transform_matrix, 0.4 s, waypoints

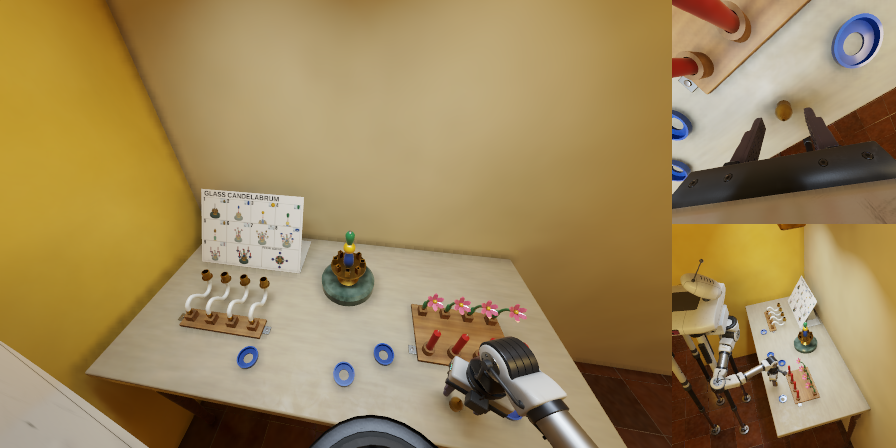R 511 -184 834, 0 0 -100, -18 -98 0, 55. Base. Camera 250 32 1484, 73 29 -62, 37 -93 0
matrix: 0.983 -0.183 0.000 0.511 -0.183 -0.983 0.003 -0.184 -0.001 -0.003 -1.000 0.834; gripper: 0.055
base: 0.000 0.000 0.000

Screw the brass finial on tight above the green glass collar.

matrix: 0.983 -0.186 0.003 0.511 -0.186 -0.983 0.003 -0.184 0.002 -0.004 -1.000 0.794
